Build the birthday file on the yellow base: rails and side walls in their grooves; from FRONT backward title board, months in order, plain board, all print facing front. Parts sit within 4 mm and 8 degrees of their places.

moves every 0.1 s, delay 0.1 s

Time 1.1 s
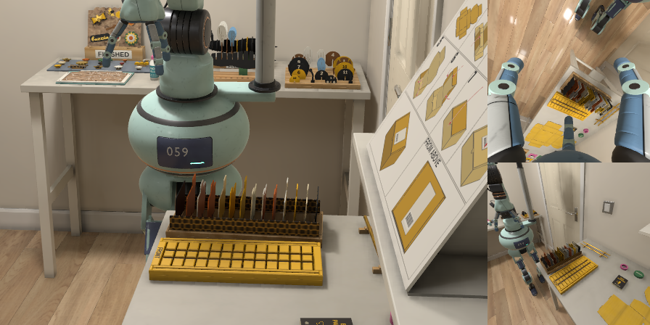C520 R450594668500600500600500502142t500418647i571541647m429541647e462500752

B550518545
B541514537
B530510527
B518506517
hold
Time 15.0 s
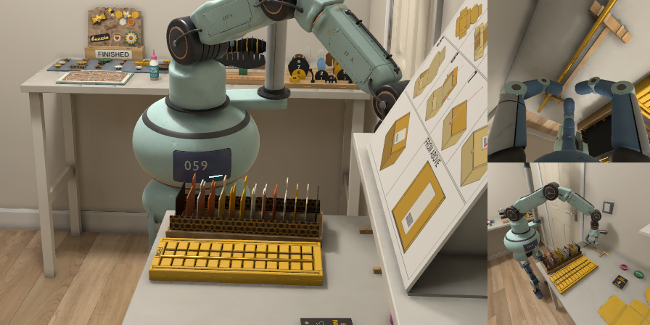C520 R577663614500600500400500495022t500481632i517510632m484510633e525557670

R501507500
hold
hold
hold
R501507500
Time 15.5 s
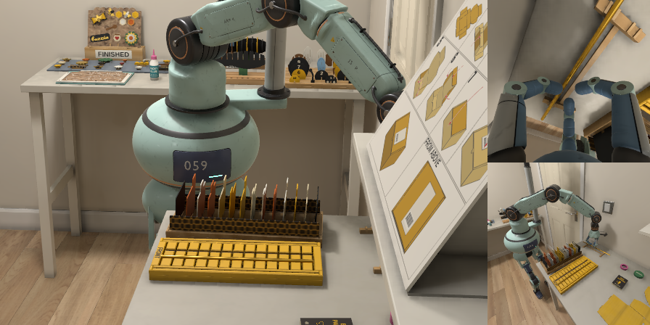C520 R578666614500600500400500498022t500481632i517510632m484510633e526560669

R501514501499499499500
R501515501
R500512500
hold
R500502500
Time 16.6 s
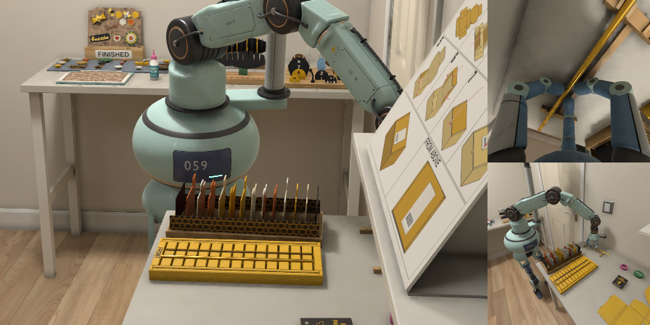C520 R578673614501600499400501497016t500484632i514508633m486508633e527563668

Rt500504500i496497500
Rt500499500i496497500m505497500
Ri495497500m505497500
Ri495497499m505496499
Ri495497499m505497499
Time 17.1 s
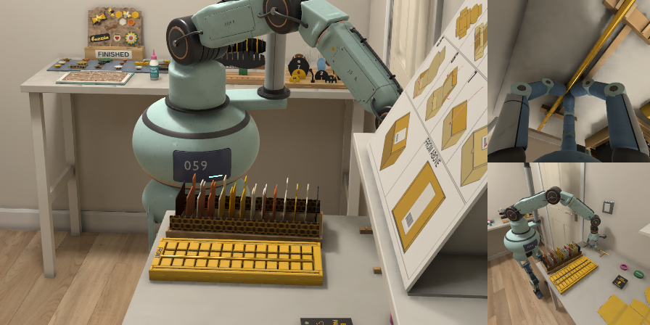C520 R578673614501600499400501497007t500485633i509505633m492505634e527563668

Rt500502499i498498498m503498498
Rt500505498i495497496m505497496
Rm505496495
R500496500
R500488500
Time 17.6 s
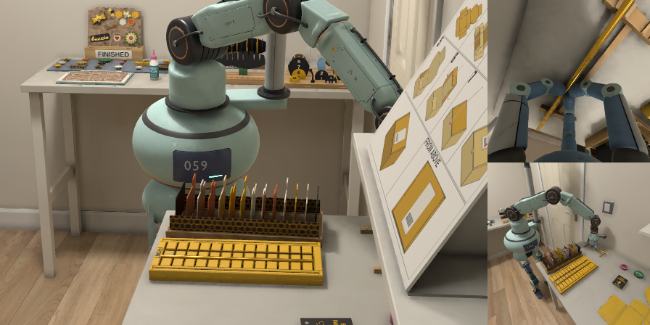C520 R578673614501600499400501497004t500486633i507505633m494504634e527563669

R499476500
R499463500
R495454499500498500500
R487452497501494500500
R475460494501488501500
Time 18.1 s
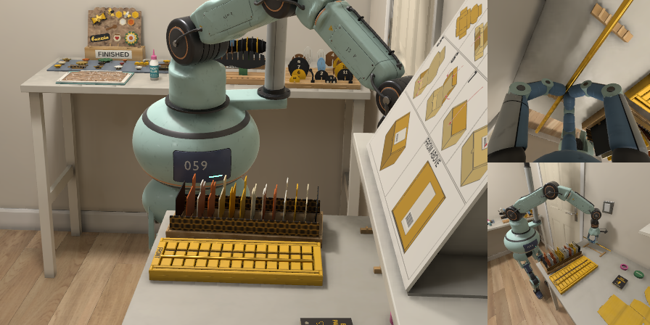C520 R577655614501600499400501495004t500486633i507505633m494504633e522550672

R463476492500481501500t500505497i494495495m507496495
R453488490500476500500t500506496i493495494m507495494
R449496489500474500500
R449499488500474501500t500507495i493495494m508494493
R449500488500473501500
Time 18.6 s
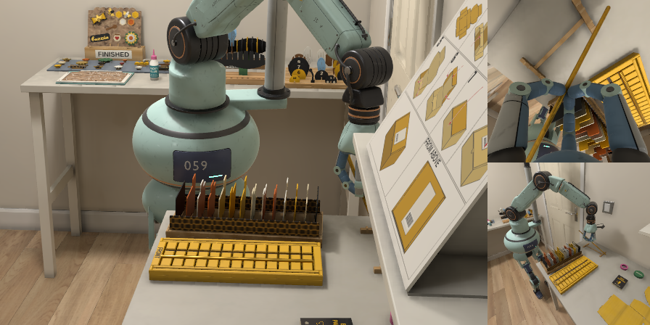C520 R557645609501600499408501461003t500486633i506504632m494504633e512540671

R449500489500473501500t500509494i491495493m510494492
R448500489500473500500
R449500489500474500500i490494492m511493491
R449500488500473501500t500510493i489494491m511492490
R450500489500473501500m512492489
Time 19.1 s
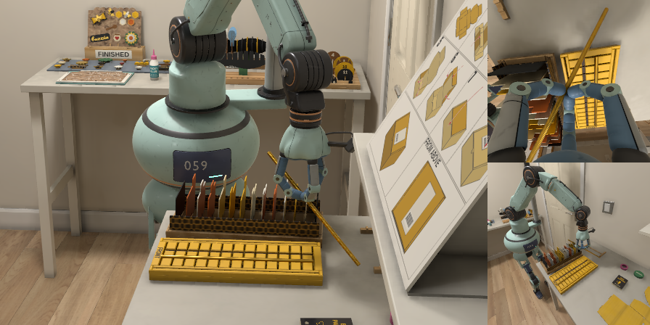C520 R529646602501600499438500422003t500486633i506504632m494504633e498535669

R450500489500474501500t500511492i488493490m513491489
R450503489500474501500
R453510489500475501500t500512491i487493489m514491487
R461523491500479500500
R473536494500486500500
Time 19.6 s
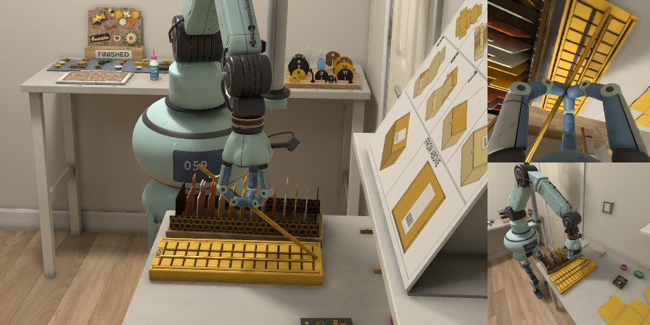C520 R502647595500600499481499402003t500486634i506503632m494504633e486535666

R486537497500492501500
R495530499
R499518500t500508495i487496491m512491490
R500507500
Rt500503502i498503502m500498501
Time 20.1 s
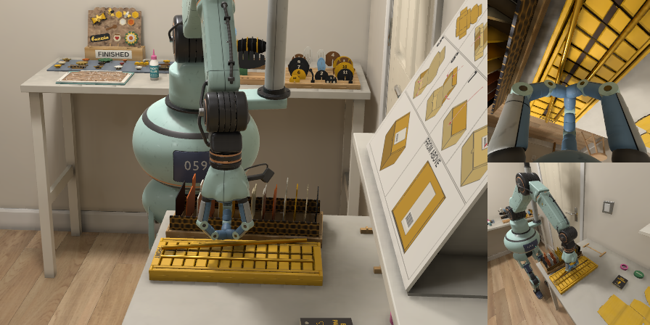C520 R495664593500600500496500400000t500490631i506499631m497504631e484544659

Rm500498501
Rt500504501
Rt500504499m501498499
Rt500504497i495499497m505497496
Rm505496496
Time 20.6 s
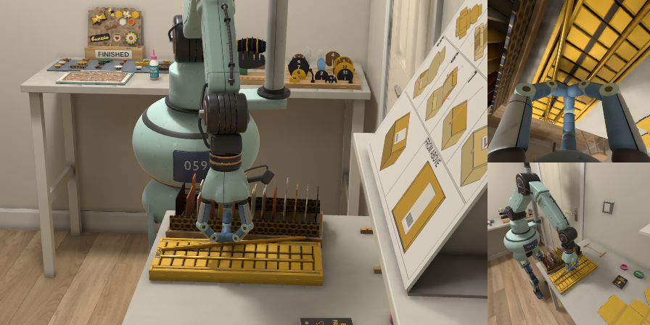C520 R495664593500600500496500400000t500491634i506503633m494504634e484544659

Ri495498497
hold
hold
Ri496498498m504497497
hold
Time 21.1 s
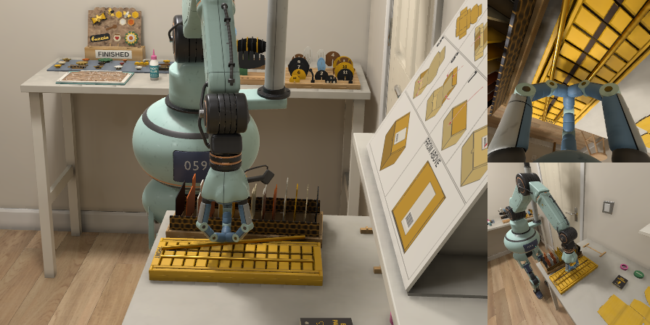C520 R495664593500600500496500400000t500491634i506502633m494504634e484543659

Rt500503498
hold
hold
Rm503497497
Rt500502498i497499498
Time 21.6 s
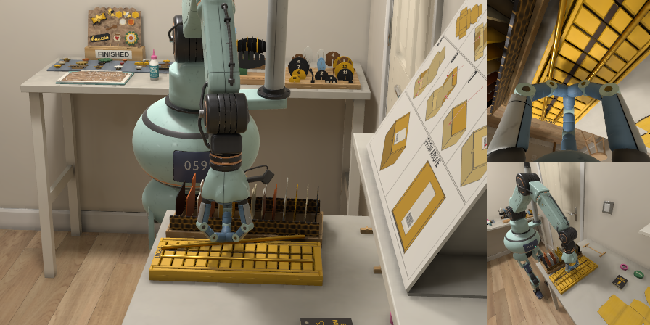C520 R495664593500600500496500400000t500491634i506502633m494504634e484544659

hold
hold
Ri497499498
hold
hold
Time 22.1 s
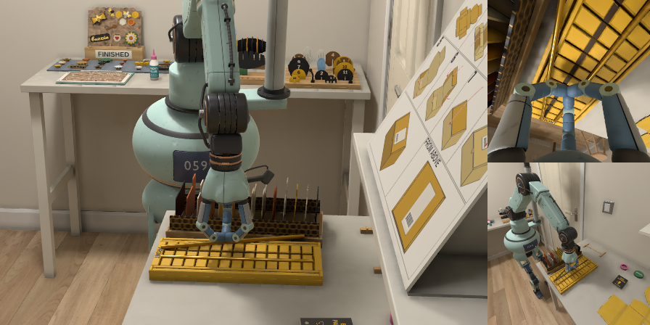C520 R495664593500600500496500400000t500491634i506502633m494503633e484544659

R498501503500497500500t500500498i500501498m499499498
R495501507500493500500t500494499i507504500m493503499
R491501512500488500500t500490500i511507500m488506499
R488501514500485500500t500491500i510506501
R489501513500486500500t500495500
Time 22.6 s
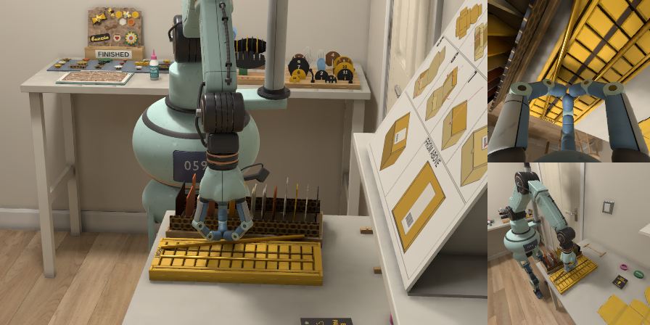C520 R493664596500600499506499400011t500485633i511505632m489505632e483542660

R493500509500490500500t500499500m498502501
R497500505500495500500i500501500
hold
Rm501500500
hold
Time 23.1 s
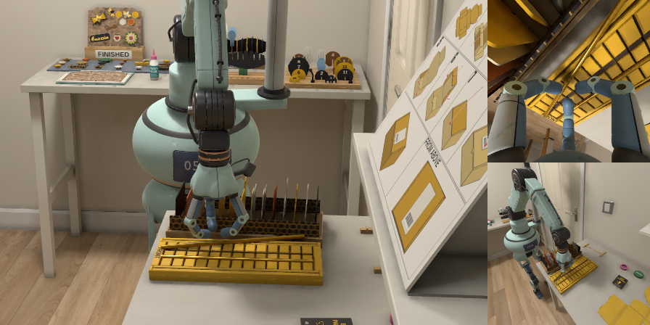C520 R489664600500600499521499402023t500481633i517509633m483510633e481539662

R500501500t500501500i499500500m501500500
R500505500
R500510500
R500510500
R500509500
R500507499
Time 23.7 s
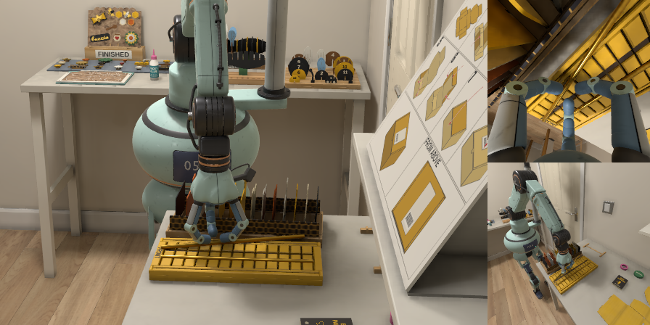C520 R489667600500600499521499402021t500482633i516509633m483510633e481541660

R500506499
hold
hold
hold
Rt500505500i495498500m505497500
hold
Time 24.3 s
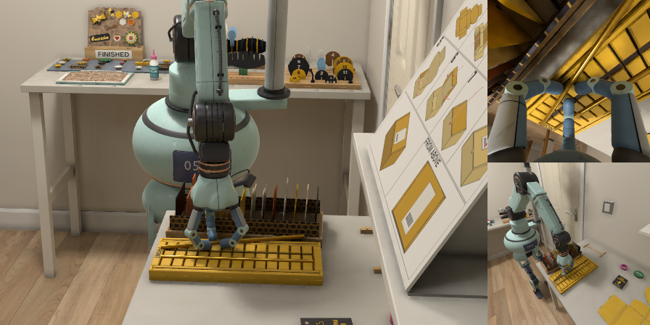C520 R489670600500600499521499402021t500482633i516509633m484509633e481542659

Rt500505500i495497500m505497500
Rt500505500i496497500m505497500
Rt500499500i496497500m505497500
Ri495497499m505497499
Rt500499499i495497499m505496499
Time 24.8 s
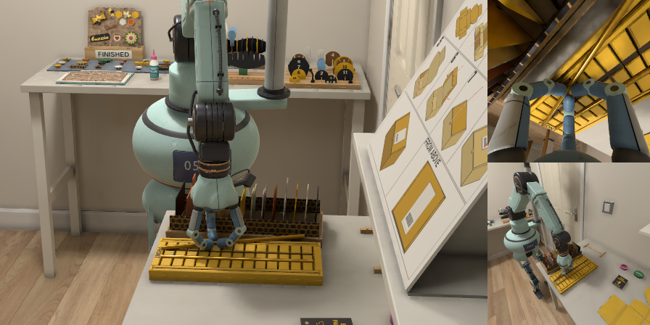C520 R489670600500600499521499402008t500486633i510506633m491506634e481542659

Ri495497499m505497499
Rt500502499i499499499m501499499
Rt500504498i497498496m503498496
Ri496497496m504497496
Rt500505498m505497496
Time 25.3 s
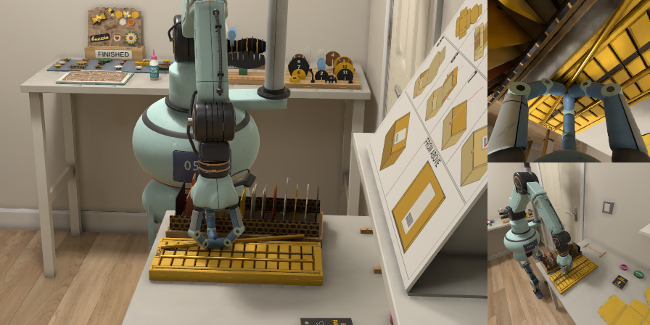C520 R489670600500600499521499402005t500486633i507505633m493505633e481542659

hold
hold
R500497500t500505497i494496495m506496495
R500494500m506495495
R500492500t500506496i493495494m507495494
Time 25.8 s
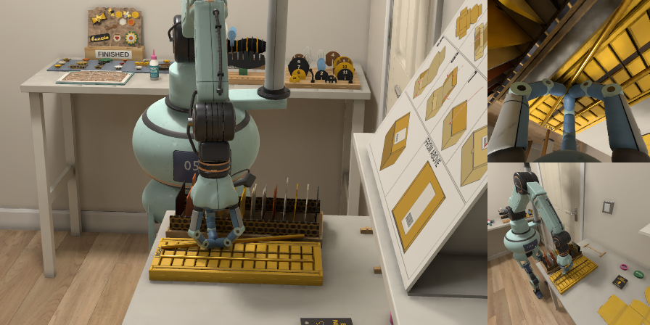C520 R489669600500600499521499402004t500487633i507505633m493505633e481542660

R500492500m508495494
R500491500t500507496i492494493m508494493
R500490499
R501491496501505500500t500508495i491493492m510493492
R502493491501510500500i490493491m510493491
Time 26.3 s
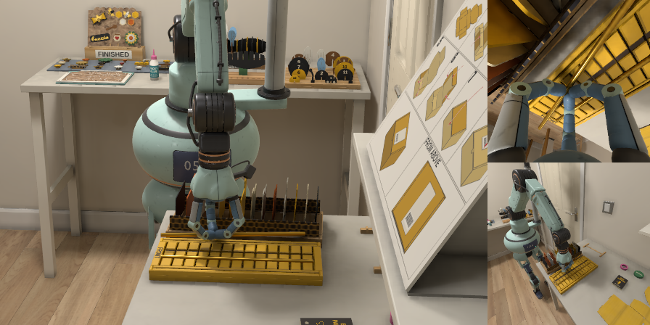C520 R489665600500600499521499402004t500487632i507505633m493505633e481539661

R503496487500513500500
R503499487500514500500t500509494i489492490m512492490
R503501490500512499500t500510494i488491489m512492489
R502503493499508499500
Rt500511493i487491488m514492488
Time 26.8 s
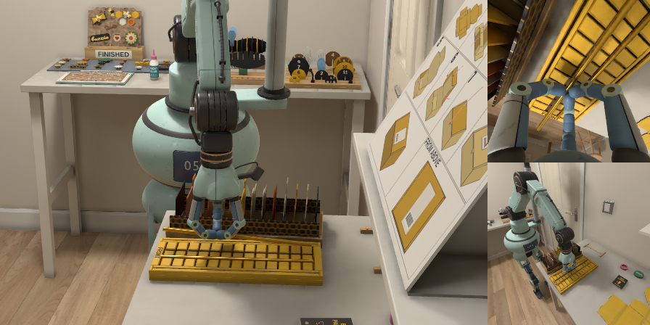C520 R491663594500600500499500400004t500487632i507505633m493504633e481542660

R500501499
R500500499500500500500
Ri488490488m513491488
hold
hold
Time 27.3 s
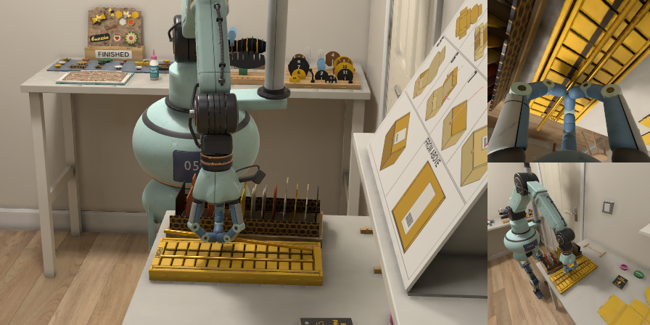C520 R491664593500600500496500400003t500487632i505506632m494505633e481543659

R499506500
R497511500
R497512500
R499509500500501501500
R500506500
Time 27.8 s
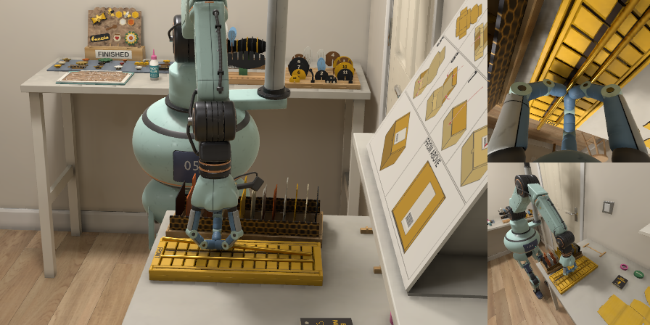C520 R490668593500600500495500400003t500487632i505506632m494505633e481546657

R500502500500500500500
hold
hold
R500495500
R501490500
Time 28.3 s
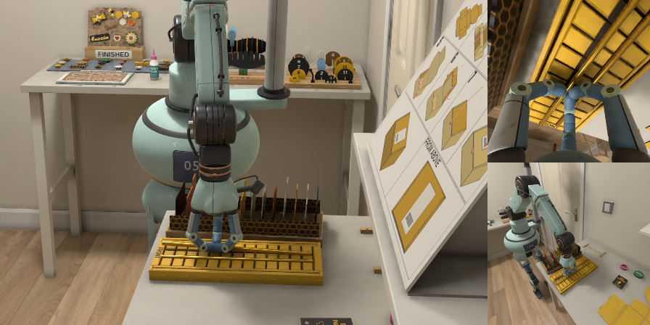C520 R490669593500600500495500400003t500488632i505506632m494505633e481546657

R502487500
R503489501
R502493501
hold
hold
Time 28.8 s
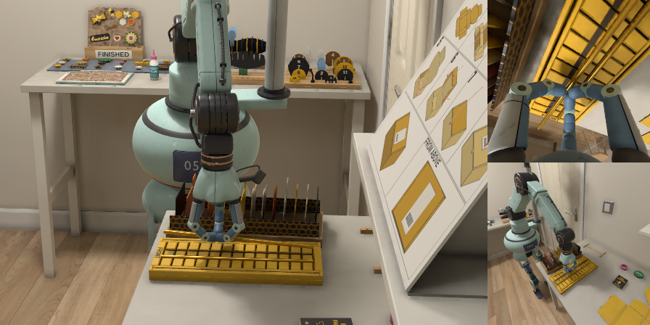C520 R491664594500600500495500400003t500488632i505506632m494505633e482543659

hold
R499507499500499500500
R498512499500498499500
R498513500
R498510500
hold
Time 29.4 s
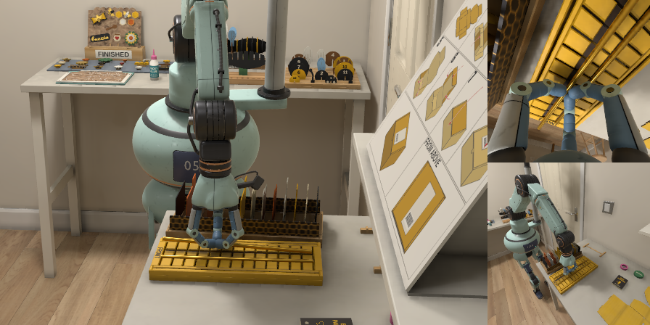C520 R490667593501600500497500400003t500488632i505506632m494505633e481545657

R500501500
hold
hold
R502500500500499501500
R504500500500498501500
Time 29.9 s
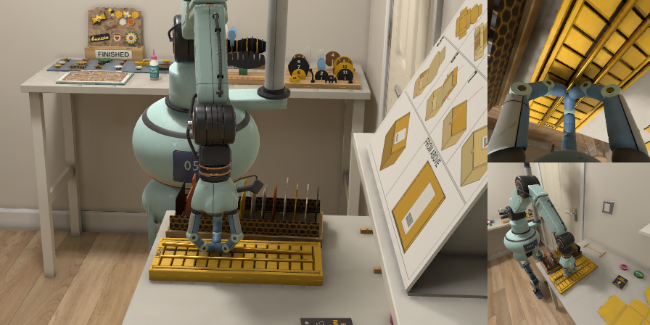C520 R490669594501600500497500400003t500488632i505506632m494505633e482546657

hold
hold
hold
Rt500509494i490491490m511492489
Rt500503497i498496495m503497495
Rt500496500i508502499m493502499
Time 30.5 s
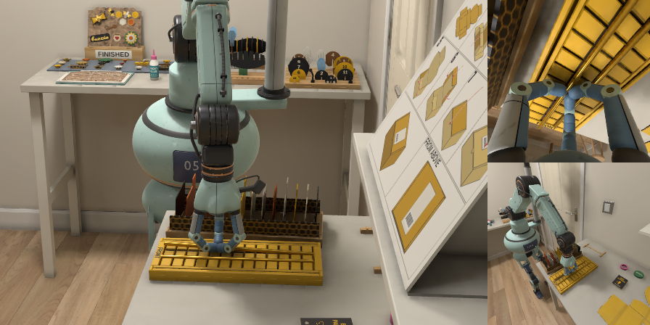C520 R491669594500600500499500400003t500487632i505506632m494505633e482546657

Rt500494500i511504500m489504500
Rt500494501i510504501m490504501
Ri506503502
hold
hold
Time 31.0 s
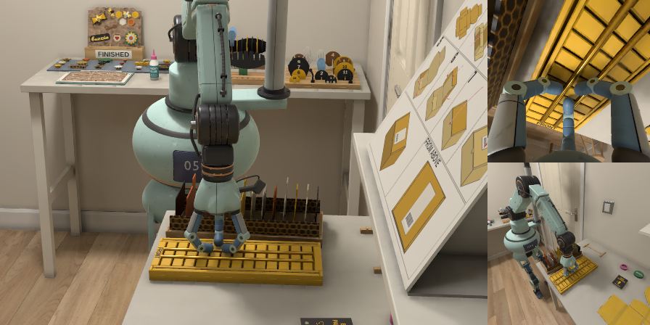C520 R491669594500600500499500400021t500481632i516509632m484509632e482546657

R500495500
R500485500
R500472500t500501500
R500459500
R500459500
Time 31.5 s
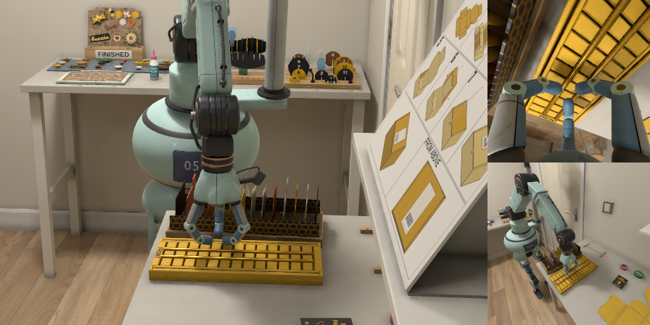C520 R491663593500600500499500400023t500481633i516510633m483509633e482543659

R500475501
R500489500
R500496499
hold
hold
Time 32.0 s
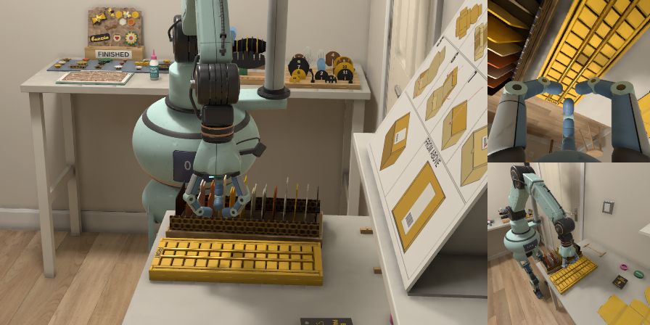C520 R491650593500600500499500400022t500481632i516510633m483509633e481536664

Rt500499500
Rt500492506i506503506m494504506
Rt500473515i523513515m477513515
Rt500456515i539522515m461523515
Rt500452508i546526507m455526507
Rt500464500i531518500m469518500
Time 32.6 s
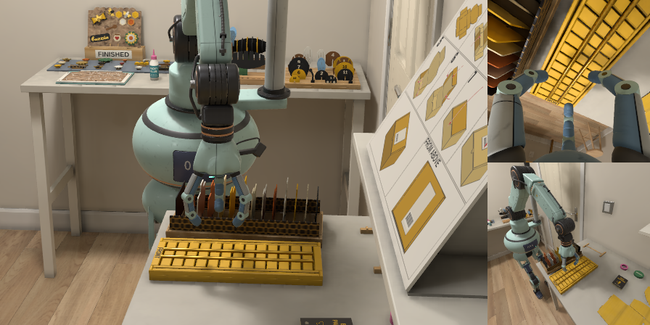C520 R491650593500600500499500400089t500447649i545526649m455526649e481536664

Rt500479497i519511497m482511497
Rt500491498
Rm496502499
hold
R500499501t500512500i491495500m509494500
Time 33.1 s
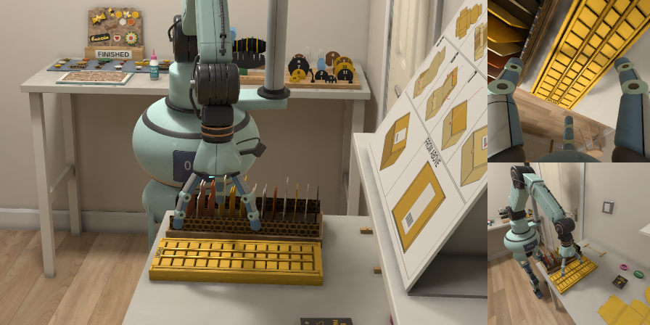C520 R491650593500600500499500400142t500418647i571541647m429541647e481536664

R502497503t500513500i489494500m511494500
R503496505t500511499i491495499m510495499
R503496505500501501500t500507499i492495499m509495499
R504496506t500506500i491495500m510494500
R505494507t500505500i490494500m511493500
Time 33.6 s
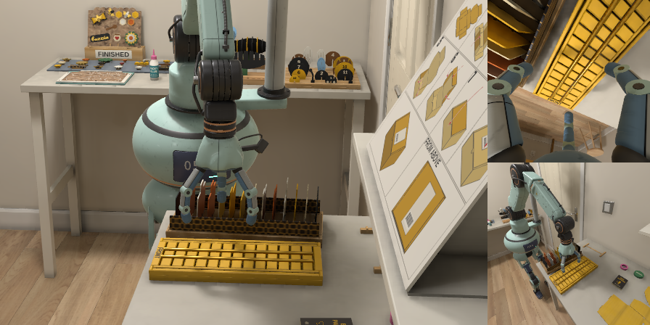C520 R492648596499600500498500400116t500433646i558533647m444533646e482534665

R506492509500501500500t500506500i490494500m511493500
R507491511t500507500i490494500m511494500
R507490511500501501500t500508500i490494500m511494500
R508490512t500508500i490494500m511494500
R509489513500502501500t500508500i490494500m510494500
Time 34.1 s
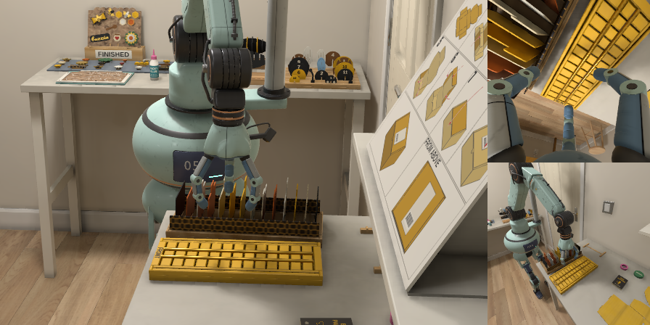C520 R495644601498600499497499400085t500444647i543525647m460523646e483529670

R508489514501502501500t500509500i490494500m510494500
R508489513501501501500t500510500i489494500m510494500
R509490513500501501500t500512500i489494500m510494500
R509492512500502501500t500512500i489494500m510494500
R508497512t500512500i489494500m510494500
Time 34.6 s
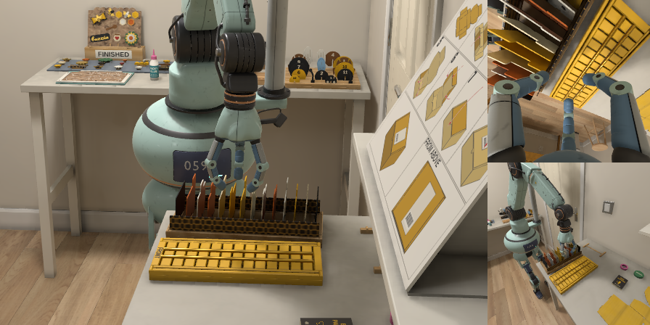C520 R500638608496600499494499400052t500459647i527516647m475514647e485523676

R507501511t500512500i489494500m506497500
R507504511500501501500t500512500i495497500m505498500
R507505510t500512500i496497500m504498500
R505506508500501500500t500502499i496498498m503498499
R503506505t500506497i489494495m511494495
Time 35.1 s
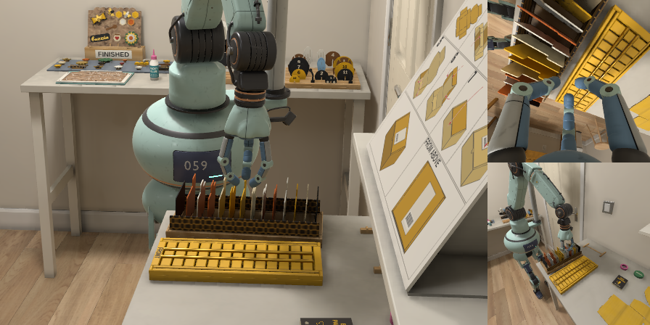C520 R504639614495600499492499400024t500478647i517510647m484510647e487521679

R502506503t500502499i497498499m502498499
R501506501t500509498i492495496m508495496
R501507500t500513495i487493492m513492492
R500505500t500499502i505503503m495503503
R500503500t500498501i503502502m497502502
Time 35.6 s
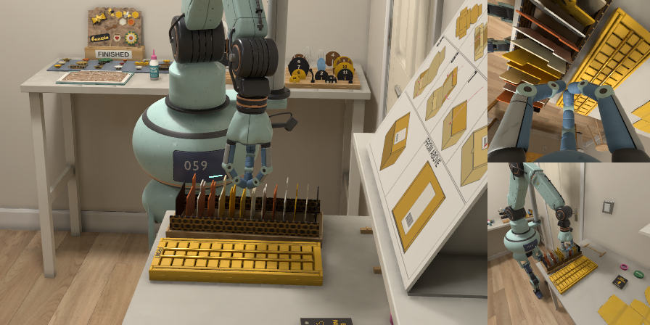C520 R505643615495600499491499400000t500488642i506502641m494502642e487522678

Rt500495504i509506505m492506505
Ri505503502m495503502
hold
R500503500
R500509500501501501500
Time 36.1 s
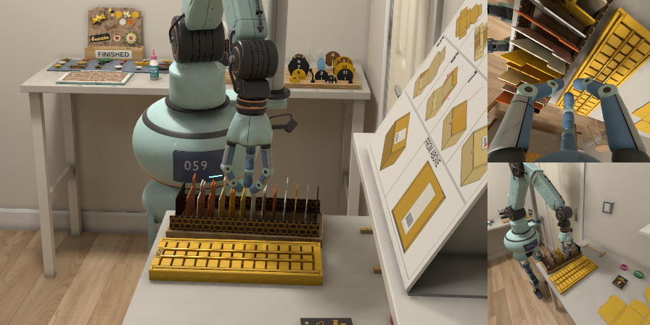C520 R505643615495600499491499400018t500483647i515508646m485508646e487522678

R499514500
R499518500
R499520500
R499521500
R499521500
